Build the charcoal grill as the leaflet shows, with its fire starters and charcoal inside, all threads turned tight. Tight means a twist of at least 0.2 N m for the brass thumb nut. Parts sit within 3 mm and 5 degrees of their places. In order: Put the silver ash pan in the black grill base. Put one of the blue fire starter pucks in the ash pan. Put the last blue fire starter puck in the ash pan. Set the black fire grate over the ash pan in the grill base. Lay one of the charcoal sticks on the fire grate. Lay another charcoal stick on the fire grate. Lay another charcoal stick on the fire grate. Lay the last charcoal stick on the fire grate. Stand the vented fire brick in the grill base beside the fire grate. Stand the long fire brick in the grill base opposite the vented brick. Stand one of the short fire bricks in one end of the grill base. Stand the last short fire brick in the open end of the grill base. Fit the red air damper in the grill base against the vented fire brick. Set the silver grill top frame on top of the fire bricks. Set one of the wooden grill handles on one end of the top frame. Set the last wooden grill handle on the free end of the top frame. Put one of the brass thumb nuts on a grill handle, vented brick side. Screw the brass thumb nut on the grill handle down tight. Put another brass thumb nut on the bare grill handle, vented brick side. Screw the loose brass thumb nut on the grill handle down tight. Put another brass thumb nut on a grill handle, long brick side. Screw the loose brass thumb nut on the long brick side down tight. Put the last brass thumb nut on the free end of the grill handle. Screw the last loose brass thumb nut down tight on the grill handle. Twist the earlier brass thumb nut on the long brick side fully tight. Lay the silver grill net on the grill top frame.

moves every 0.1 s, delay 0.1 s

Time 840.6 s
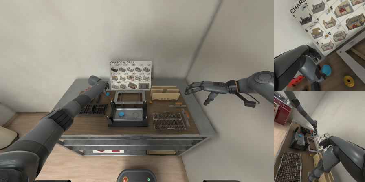C545 R581596335473595515417469546096t517487622i529606623m506607625r482607621e627563232 L422655403499600499502499400052t516488624i527419625m506419624r487460566e415590291 E500545

hold
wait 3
L500508499
L500517499501501500500
L500522499
L500520499
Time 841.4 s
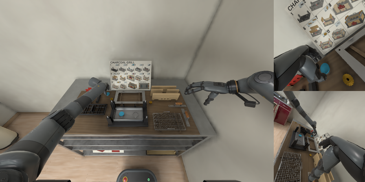C545 R581596335473595515417469546096t517487622i529606623m506607625r482607621e627563232 L422660402499600499502499400052t516488624i527419625m506419624r487460566e418591292 E500545

L500514500
L500509500
L500504500
hold
hold
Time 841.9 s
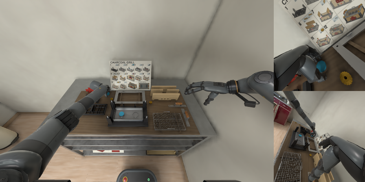C545 R581596335473595515417469546096t517487622i529606623m506607625r482607621e627563232 L422665402499600500502500400051t516487624i527419625m506420624r487460566e420592292 E500545

Lt501497500i500503500m500502500
Lt501494500i500505500m500505500
hold
Lt500495500i500505500m500505500
Lt500496500i500505500m500505500
Lt500496500i500505500
Lt500496500i500505500m500504500
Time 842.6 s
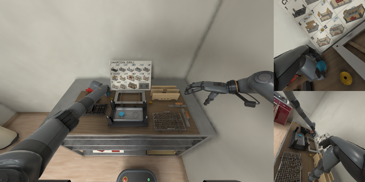C545 R581596335473595515417469546096t517487622i529606623m506607625r482607621e627563232 L422665402499600500502500400037t517481624i526427625m506427624r487460566e420592292 E500545

Lt500501500i500500499m500504500
Li500499500m500504501
Lt500496499i500502500m500500499
Lt500490498i500505500m500501499r500500499
Lr500500497
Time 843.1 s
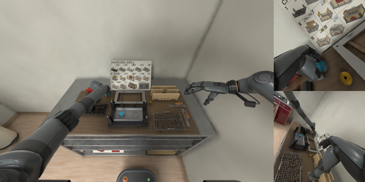C545 R581596335473595515417469546096t517487622i529606623m506607625r482607621e627563232 L422665402499600500502500400035t517481624i526428625m506430624r487460566e420592292 E500545

Lt501491499m500503499
Li500505499r500500497
Lr500500497
hold
Lr500500497
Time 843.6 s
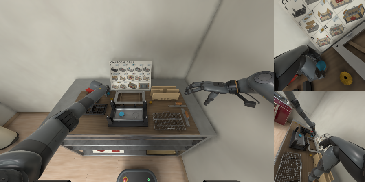C545 R581596335473595515417469546096t517487622i529606623m506607625r482607621e627563232 L422665402499600500502500400034t517479624i526428625m506429624r487460562e420592292 E500545

hold
Lt501490498i500506499m500504499r500499497
hold
Lr500499498
Lr500499498
hold
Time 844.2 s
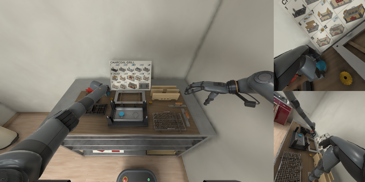C545 R581596335473595515417469546096t517487622i529606623m506607625r482607621e627563232 L422665402499600500502500400033t517479623i526428625m506430624r487458557e420592292 E500545

hold
L500487500
L500474500500499500500
L500463499500498500500e478493494
L504460495500497500500
L516462486500494500500t502490498i499507499r500499500
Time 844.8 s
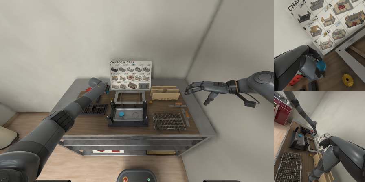C545 R581596335473595515417469546096t517487622i529606623m506607625r482607621e627563232 L423653402499600500504500400033t517479623i526428625m506430624r487458556e412590289 E500545

L528470475499492500500t502488498m500505499
L537482468499492500500
L542493464500492500500
L544499463500492499500
L544500462499493499500e504515488
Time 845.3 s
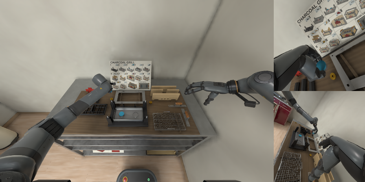C545 R581596335473595515417469546096t517487622i529606623m506607625r482607621e627563232 L440642388499600500518501402033t517479623i526428625m506430624r486457556e408597280 E500545

L544501462499493500500e507514491
L544500462499493500500e512515492
L545500462499493500500e516515494
L545500462499493500500
L545500462499493500500
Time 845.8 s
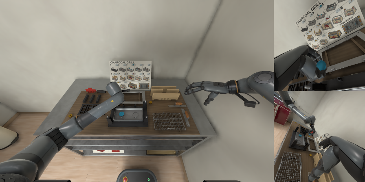C545 R581596335473595515417469546096t517487622i529606623m506607625r482607621e627563232 L466642366499600500532500405033t517479623i526428625m506430624r486457556e414605276 E500545

L544500463499493500500
L544500463500492500500
L543502464500492500500e527512498
L538513467499492500500e527511496
L531524473499492500500e525511493
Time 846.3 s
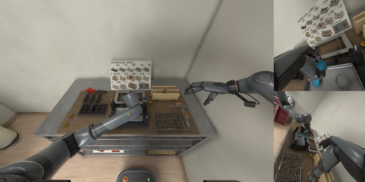C545 R581596335473595515417469546096t517487622i529606623m506607625r482607621e627563232 L487642349499600500544500410033t517479623i526428625m506430624r486457556e428612274 E500545

L519529484500494500500e517508492
L507526494500496500500e508505494
L501515499
L499505500
hold
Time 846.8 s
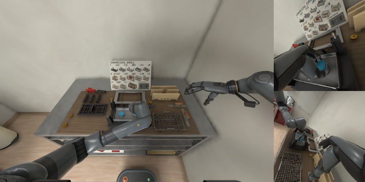C545 R581596335473595515417469546096t517487622i529606623m506607625r482607621e627563232 L494654343499600499552500415033t517479623i526428625m506430624r486457556e433615271 E500545

hold
L500500500
hold
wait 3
L500501499501500499500
L500502497502500498500
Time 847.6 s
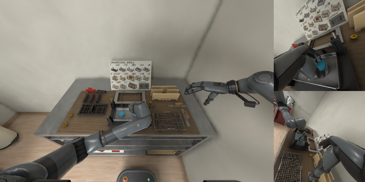C545 R581596335473595515417469546096t517487622i529606623m506607625r482607621e627563232 L494654343499600500552500414033t517479623i526428625m506430624r486457556e432615271 E500545

L499504497502500498500t500489498i499508498
L499504499
L500504500
L500505500
L500505500
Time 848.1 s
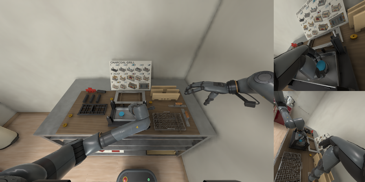C545 R581596335473595515417469546096t517487622i529606623m506607625r482607621e627563232 L494656343501600502552501414033t516479623i526428625m506430624r486457556e431616270 E500545

L500504500
L500504499
L500504499
L500504500
hold
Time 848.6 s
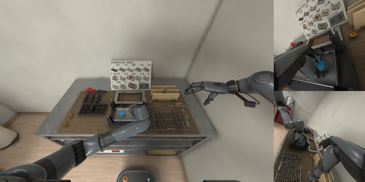C545 R581596335473595515417469546096t517487622i529606623m506607625r482607621e627563232 L494658343501600502552501414033t516479623i526429625m506430624r486457556e432616269 E500545

L500500500
Lt502488498
L500500500
hold
hold
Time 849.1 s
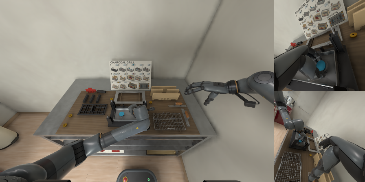C545 R581596335473595515417469546096t517487622i529606623m506607625r482607621e627563232 L494658343501600502552501414033t516479623i526429625m506430624r486457556e432616269 E500545

hold
Lt501493499i500504499m500503499
Lt500499500i500501500m500501500
Lt500501500i500499500m500499500
Lt500501500i500499500m500498500
Lt500502500i500498500m500497500
Lt500502500i500497500m500497500
Lt500506500i501494500m500493500r500501503
Lt500504500r500502506
Li500497500r500503507
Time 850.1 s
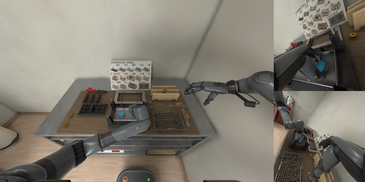C545 R581596335473595515417469546096t517487622i529606623m506607625r482607621e627563232 L494658343501600502552501414045t516484624i526423625m506424624r487458558e431616269 E500545

Lr500502506
L500495500t501500500r500501504
L500483500r500500503
L500469500
L500456500
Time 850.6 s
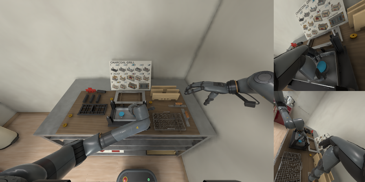C545 R581596335473595515417469546096t517487622i529606623m506607625r482607621e627563232 L494653343501600502552501414048t517486624i526421625m506421624r487460566e432615270 E500545

L500450500500501501500e502493513
L499451500500506501500e498491515
L496459500501510502500t500495500i500504500m500504500e492491512
L492468501501515503500t500490500i499510500m500510500e484491507
L486477502501518503500t500498500i500501500m500501500e476491503
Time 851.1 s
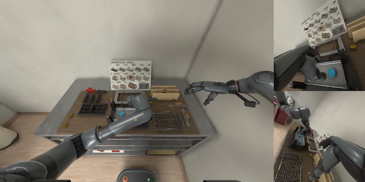C545 R581596335473595515417469546096t517487622i529606623m506607625r482607621e627563232 L492629343500600503542503409044t517483624i526423625m506423624r487460567e428611276 E500545

L479485503501519503500t500494499i500503499m500502499r500500499e468491498
L474491504501518503500t500498500i500504500m500503500r500500501
L469496506501518502500t500496500i500505500m500504500r500500501
L466500506501519502500t500497500i500504500m500504500r500500501
L464502506502519502500t499500500i500501500m500499500
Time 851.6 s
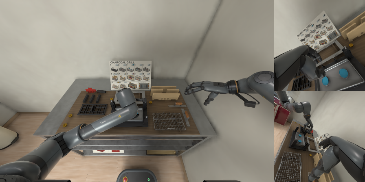C545 R581596335473595515417469546096t517487622i529606623m506607625r482607621e627563232 L479623345496600505508506401030t517477624i526430625m506429624r487460567e409606270 E500545

L463502506502519503500t500496499i500502500m500502500r500500499
L463502506501518503500t500498500i500502500m500503500
L464502506501518502500t500497500i500501500m500501500e464476480
L464502507501519502500t500501500
L464501507502519503500t500499500i500501500m500501500
